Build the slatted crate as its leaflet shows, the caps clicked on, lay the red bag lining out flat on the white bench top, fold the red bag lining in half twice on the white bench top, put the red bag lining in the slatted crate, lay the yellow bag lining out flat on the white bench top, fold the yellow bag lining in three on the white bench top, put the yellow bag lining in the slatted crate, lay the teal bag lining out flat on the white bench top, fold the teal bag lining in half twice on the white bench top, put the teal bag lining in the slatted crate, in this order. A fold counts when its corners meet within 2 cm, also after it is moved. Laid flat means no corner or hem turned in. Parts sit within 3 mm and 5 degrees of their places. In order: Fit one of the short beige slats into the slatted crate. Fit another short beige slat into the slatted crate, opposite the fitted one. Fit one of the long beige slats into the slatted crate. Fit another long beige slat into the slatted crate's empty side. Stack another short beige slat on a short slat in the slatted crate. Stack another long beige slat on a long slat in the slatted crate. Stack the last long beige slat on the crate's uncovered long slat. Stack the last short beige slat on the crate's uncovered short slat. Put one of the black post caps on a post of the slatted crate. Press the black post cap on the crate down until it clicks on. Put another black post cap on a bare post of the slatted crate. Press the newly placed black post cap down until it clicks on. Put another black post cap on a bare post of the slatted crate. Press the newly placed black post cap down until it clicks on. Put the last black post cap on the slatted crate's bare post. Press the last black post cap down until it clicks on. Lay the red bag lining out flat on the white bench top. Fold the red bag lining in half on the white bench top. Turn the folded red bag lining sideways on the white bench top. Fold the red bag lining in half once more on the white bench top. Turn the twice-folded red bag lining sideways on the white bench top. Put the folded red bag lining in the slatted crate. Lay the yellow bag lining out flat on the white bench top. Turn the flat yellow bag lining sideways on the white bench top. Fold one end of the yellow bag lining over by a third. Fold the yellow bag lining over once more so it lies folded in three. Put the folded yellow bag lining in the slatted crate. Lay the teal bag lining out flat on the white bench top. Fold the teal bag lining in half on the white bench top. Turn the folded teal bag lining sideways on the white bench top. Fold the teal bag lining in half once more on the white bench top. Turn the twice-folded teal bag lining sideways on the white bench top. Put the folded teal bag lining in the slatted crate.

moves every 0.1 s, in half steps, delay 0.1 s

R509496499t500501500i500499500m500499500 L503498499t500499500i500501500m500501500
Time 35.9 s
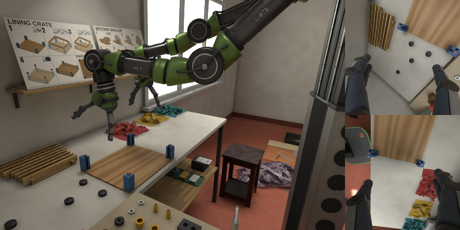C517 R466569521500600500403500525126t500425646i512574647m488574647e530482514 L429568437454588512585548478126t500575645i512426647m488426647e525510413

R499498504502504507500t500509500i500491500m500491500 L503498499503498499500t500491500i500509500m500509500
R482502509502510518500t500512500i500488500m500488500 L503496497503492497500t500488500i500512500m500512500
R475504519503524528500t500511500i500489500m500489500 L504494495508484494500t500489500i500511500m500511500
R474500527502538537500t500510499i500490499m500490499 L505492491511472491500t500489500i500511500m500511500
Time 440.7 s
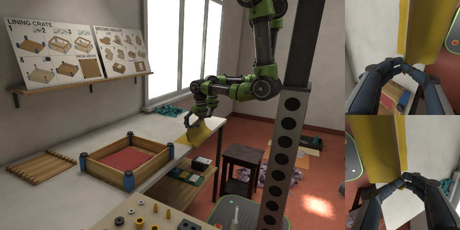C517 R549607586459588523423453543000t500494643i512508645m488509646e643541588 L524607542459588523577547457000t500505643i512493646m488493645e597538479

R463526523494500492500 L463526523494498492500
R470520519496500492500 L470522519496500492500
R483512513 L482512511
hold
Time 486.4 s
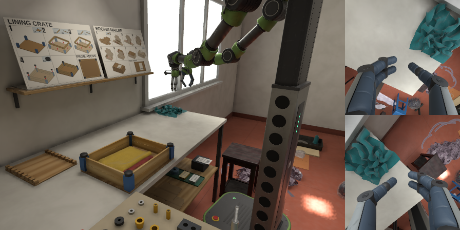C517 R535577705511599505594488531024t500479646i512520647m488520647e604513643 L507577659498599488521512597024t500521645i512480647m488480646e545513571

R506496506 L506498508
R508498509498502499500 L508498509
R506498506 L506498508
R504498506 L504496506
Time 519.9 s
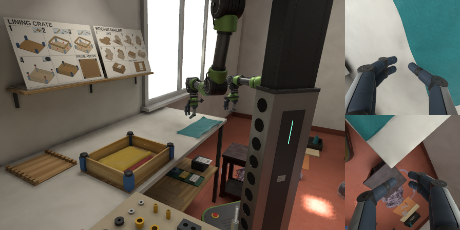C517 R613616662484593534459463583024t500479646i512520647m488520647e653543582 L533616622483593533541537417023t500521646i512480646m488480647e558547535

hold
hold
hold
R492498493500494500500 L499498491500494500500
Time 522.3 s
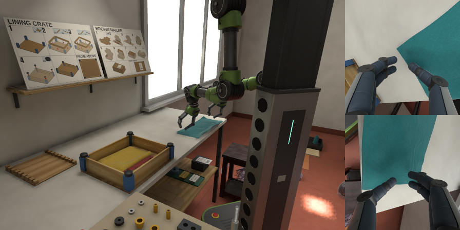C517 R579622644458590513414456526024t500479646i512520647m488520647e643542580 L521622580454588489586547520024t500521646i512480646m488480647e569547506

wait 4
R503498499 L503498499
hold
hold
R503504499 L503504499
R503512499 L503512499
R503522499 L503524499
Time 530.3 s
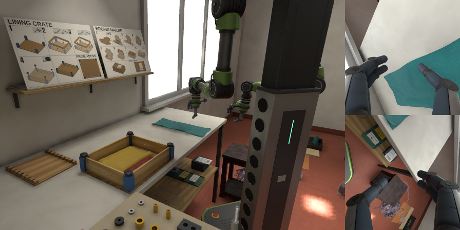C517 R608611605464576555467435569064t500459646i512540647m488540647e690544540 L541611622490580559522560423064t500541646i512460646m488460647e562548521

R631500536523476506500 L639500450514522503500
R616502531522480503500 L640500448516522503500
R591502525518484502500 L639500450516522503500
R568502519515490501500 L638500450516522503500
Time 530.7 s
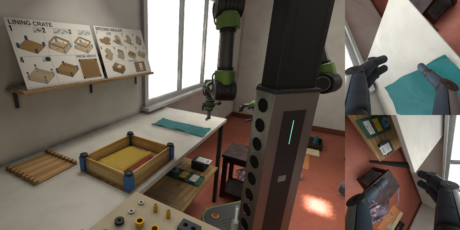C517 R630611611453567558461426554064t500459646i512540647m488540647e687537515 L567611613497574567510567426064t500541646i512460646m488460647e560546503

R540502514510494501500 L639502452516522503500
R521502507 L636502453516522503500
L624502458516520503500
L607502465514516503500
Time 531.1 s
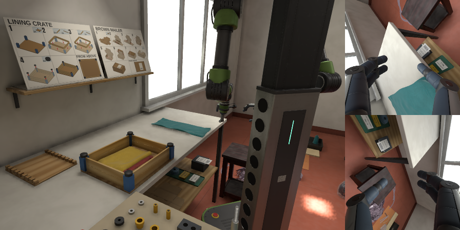C517 R635611613451564559460423550064t500459646i512540647m488540647e682536510 L589611605503568573500573432064t500541646i512460646m488460647e551545500

L581502473510512501500
L557500481506510502500
L531500489504506501500
hold
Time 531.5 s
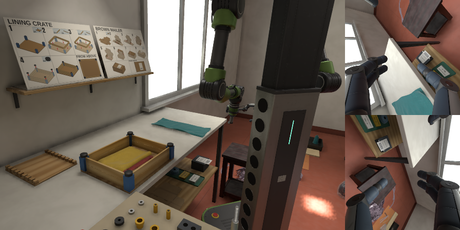C517 R635611613451564559460423550064t500459646i512540647m488540647e682536510 L600611602506564576495576436064t500541646i512460646m488460647e547545502

L505500497
hold
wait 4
L497500501
R497500501
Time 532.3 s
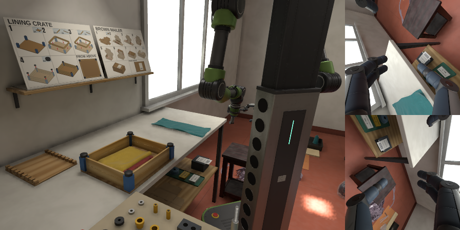C517 R635611613451564560460423550064t500459646i512540647m488540647e682536510 L601611601507564576494577436064t500541646i512460646m488460647e547545503

hold
hold
hold
hold
B500500503
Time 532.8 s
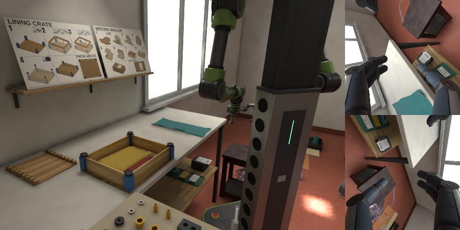C517 R635611613451564560460423550064t500459646i512540647m488540647e682536511 L600611602507564576494577436064t500541646i512460646m488460647e547545503

B500500511
B500500523
B500500536
B499501547
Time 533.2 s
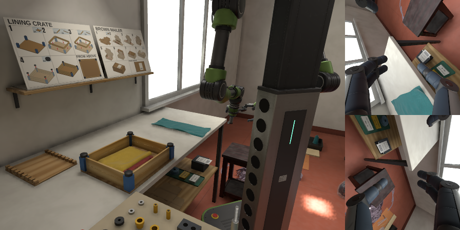C517 R629611614448564556457423547064t500459646i512540647m488540647e682536515 L595611600502564577498577436064t500541646i512460646m488460647e548545498

B499501557
B499501565
B500501572
B499501576
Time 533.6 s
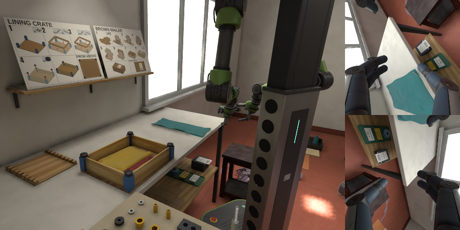C517 R611611613438564546449423538064t500459646i512540647m488540647e682536526 L580611594487564576510577437064t500541646i512460646m488460647e553545485

B499501578
B499501578
B500501576
B499501571
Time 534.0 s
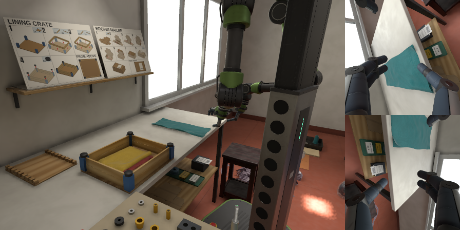C517 R592611609430564532442423527064t500459646i512540647m488540647e679536536 L566611584472564572523577440064t500541646i512460646m488460647e560545473

B499501565
B499500557
B500500548
L502500501 B500500537
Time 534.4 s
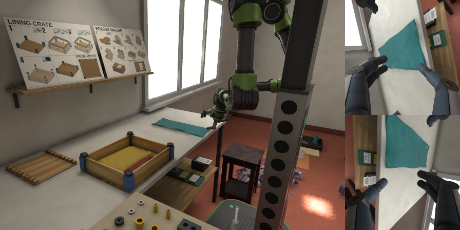C517 R575611602425564519438423516064t500459646i512540647m488540647e675536547 L554611572460564565534577446064t500541646i512460646m488460647e570545462

R502500501 B500501525
B500500512
hold
hold
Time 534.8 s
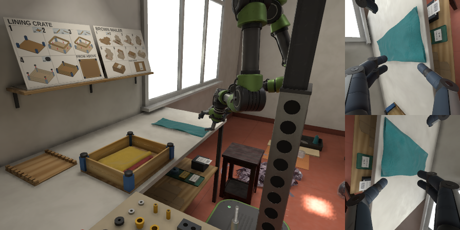C517 R570611599424564514437423512064t500459646i512540647m488540647e672536551 L551611568455564563537577448064t500541646i512460646m488460647e574545458

R502510501 L502510501
R500526500 L501526498
R501552498 L501552498
R499574497 L501574498
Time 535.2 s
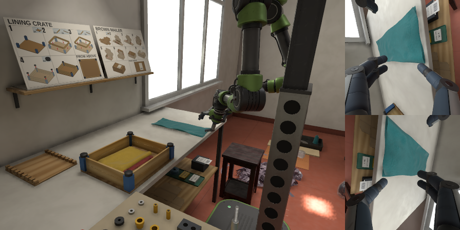C517 R570615599424564514437423512064t500459646i512540647m488540647e671537552 L551614568455564563537577448064t500541646i512460646m488460647e574545459

R501590498500498500500 L501590498
R501592498 L501592498500498500500
R501576498 L501578498
R503554499 L501556498
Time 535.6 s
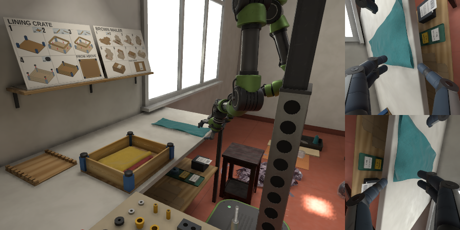C517 R570629599424564513437423511064t500459646i512540647m488540647e667539554 L551629568455564562537577448064t500541646i512460646m488460647e574546463

R503530499 L501532496
R503514499
hold
hold
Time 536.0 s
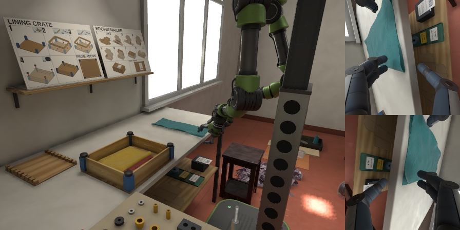C517 R571633599424564513437423511064t500459646i512540647m488540647e665540555 L551633568455564562537577448064t500541646i512460646m488460647e574547464

hold
L500500500
hold
R498500499
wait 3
R501508498 L501510498
R501520496 L501522496
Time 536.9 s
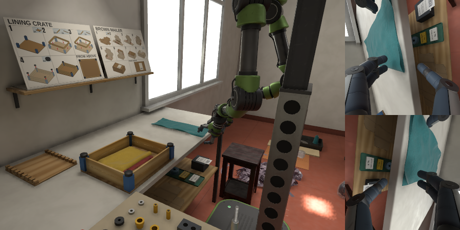C517 R570633599424564513437423511064t500459646i512540647m488540647e665540555 L551633568455564562537577448064t500541646i512460646m488460647e574547464

R501530496 L501532496
R504536495 L502536494
R508528494 L506528494
R513518492 L511518491
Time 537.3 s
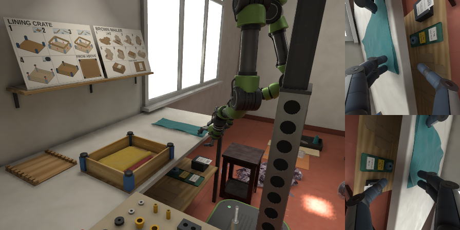C517 R570637598424564513437423511064t500459646i512540647m488540647e664541557 L551637567455564562537577448064t500541646i512460646m488460647e574547466

R522508486 L519506487
R530504481 L527504482
R532502479 L530502479
R530500481t500504500i500496500m500495500 L530500481t500496500i500505500m500504500
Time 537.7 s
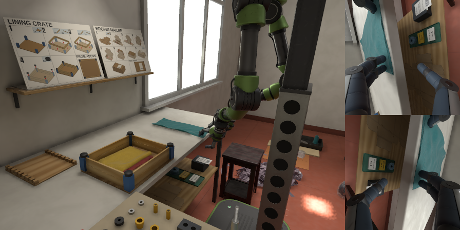C517 R574639596424564513437423511067t500459646i512542647m488542647e666540556 L555639565455564562537577448066t500541646i512457646m488458647e572547465

R519498487t500512500i500488500m500488500 L519498487t500488500i500512500m500512500
R509496492 L510496495t500488500
R501496496t500512500i500488500m500488500 L503496499t500488500i500512500m500512500
R499496497t500513499i500501499m500501499 L500496500t500487500i500498500m500499500
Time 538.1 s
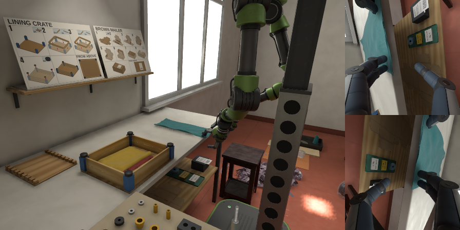C517 R576639594424563513438423511055t500467646i512539647m488539647e668539555 L558639564455563563537577449054t500533646i512461647m488462647e572546464

R498496499t500513499i500503499 L497496501t500487500
R498496499t500501499i500497499m500497499 L497496501t500498499i500503499m500504499
R496492501t500503498i500491499m500491499 L497494503t500496498i500510499m500510499
R496492501t500504500i500492500m500493500 L497492503t500496500i500508500m500508500
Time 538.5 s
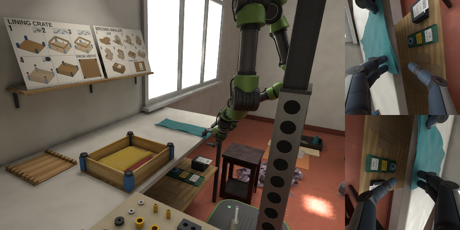C517 R576638594424564513437423511042t500480645i512539647m488538646e669539555 L557638564455564562537577448041t500520646i512461647m488462647e572546463

R496492501t500503501i500488500m500488500 L497492503t500496500i500512500m500512500
R496494501t500502501i500489500m500489500 L497494503t500497501i500511501m500512500
R496494501t500502500i500488500m500489500 L497494503i500512500m500513499
R496494501t500503500i500488500m500488500 L497494503i500513499m500514499
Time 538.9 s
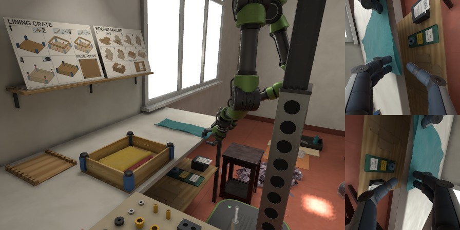C517 R575637594424564513437423511030t500481645i512528647m488528647e669539555 L557637565455564562537577448029t500517645i512471647m488471647e572546463

R496496501i500498499m500498499 L497496503t500497499i500503499m500504499
R496496501t500508498i500493498m500494498 L497496503t500490497i500507498m500507498
R496496501t500500501i500499499m500493499 L497496501t500495498m500505498
R496494501t500499500m500495500 L497494503t500492497i500509498m500509498
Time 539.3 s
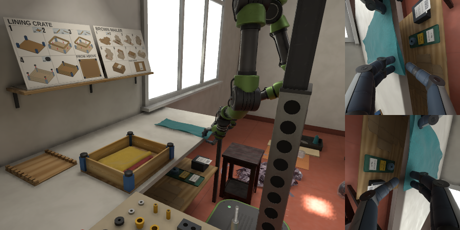C517 R574636594424564513437423511022t500485645i512523647m488524646e669539556 L556636565455564562537577448019t500514645i512477647m488477647e572546463

R496492499i500501500 L497494503t500506502i500502500m500503500
R496492499t500503500m500495500 L499494504t500502503i500503501m500504501
R496492499m500495500 L499492504t500501503i500503501m500503501
R496492501m500495500 L499492504t500497501m500504501
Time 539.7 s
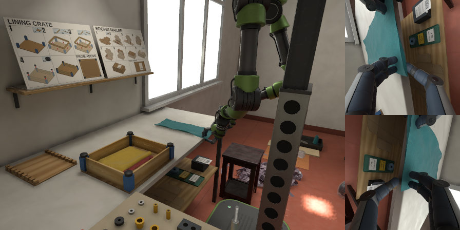C517 R574635594424564513437423511019t500485645i512522646m488519647e669539556 L556635566455564562537577448013t500512645i512481646m488482646e572546463

R496492501t500504500m500495500 L499492504t500494500i500505500m500506500
R498492499t500504500m500495500 L499492502t500494500i500505500m500506500
R498494499t500504500m500495500 Lt500494500i500505500m500506500
Rt500502500m500495500 Lt500499499i500505500m500506499
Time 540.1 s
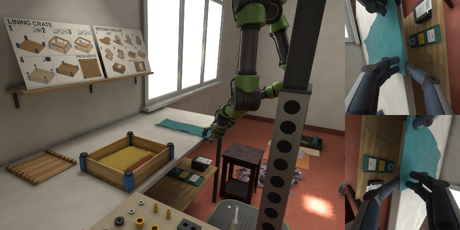C517 R573633594424564513437423511011t500490645i512523646m488513647e670539556 L556633566455564562538577448005t500508646i512486647m488487647e572546463

Rt500499500m500495500 L499498502i500506500m500507500
Rm500494500 Li500507499m500507499
Rm500494500 Li500507499m500507499
R500500500m500493499 Li500507499m500503499
Rm500492499 Lt500493497i500504498m500506497
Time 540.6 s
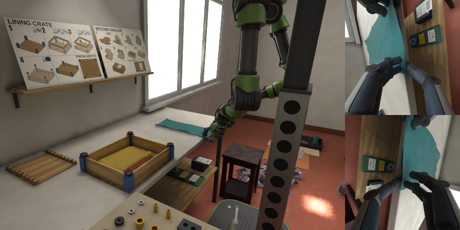C517 R573632594424564513437423511009t500489646i512523646m488508649e670538556 L556633567455564562537577448003t500511647i512491648m488492648e572546463

Rt500504498i500498499m500494497 Lt500487494i500508496m500510495
Rt500507497i500496499m500493496 Lt500482491i500512494m500514493
Rm500493496 Lt500482491i500514494m500515494
Rt500505498 Lt500486494i500511496m500512496
Lt500491496i500507497m500508497
R500500500 L499504497t500492497i500506498m500507497
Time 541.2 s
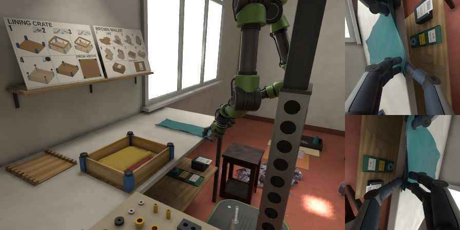C517 R573633594424564513437423511005t500492644i512519645m488508648e670538556 L556632567455563563537577449001t500509646i512490647m488492647e572546463

R501492498498502499500 L501496496499498497500
R503480497498504499500 L504484495501496496500
R508458494495508503500 L509460492504492495500
R513436494492510504500t500504499i500499500m500493497 L512438489506490496500t500493497i500507498m500508497
R515410492492512506500 L515412488508488496500t500493497i500506498
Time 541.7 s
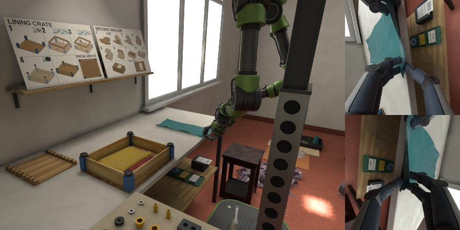C517 R574630594424564514437423513003t500493644i512519645m488506647e672538556 L556630566455564562540577450000t500507645i512492647m488493647e572546462

R516392491491512508500 L514392490510488497500i500507497m500508497
R513378492492510510500t500506498i500497500m500492497 L512378489511490498500i500506497m500507497
R511368493494510511500t500507497i500497499m500491496 L511368491511490498500t500492496i500507497m500508497
R511364493494508511500t500508496i500496499m500490496 L509364492511492499500t500490495i500508496m500509496
